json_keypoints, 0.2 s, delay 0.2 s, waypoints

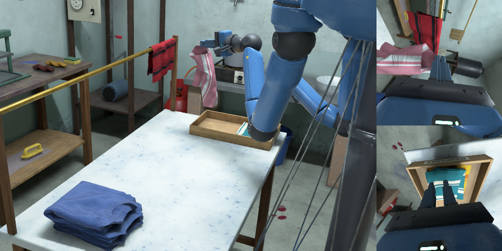R 371 -206 94, 18 -5 -98, -40 91 -12, 22. L 584 11 409, 98 4 -17, 17 1 99, 2. Base. Camera -500 1269 759, 62 -68 -39, -72 -69 5
{"right": {"points": [349.4, -200.9, 212.0, 379.3, -225.3, 96.5, 362.5, -187.6, 91.7]}, "left": {"points": [465.5, 6.9, 429.7, 585.6, 11.3, 420.2, 581.8, 11.2, 398.6]}, "base": [0.0, 0.0, 0.000]}

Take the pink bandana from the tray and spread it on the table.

{"right": {"points": [349.2, -201.1, 211.3, 379.0, -225.6, 95.7, 362.2, -187.9, 90.9]}, "left": {"points": [464.0, 25.3, 445.1, 584.4, 25.8, 446.5, 583.0, 25.8, 426.5]}, "base": [0.4, -0.3, 0.000]}
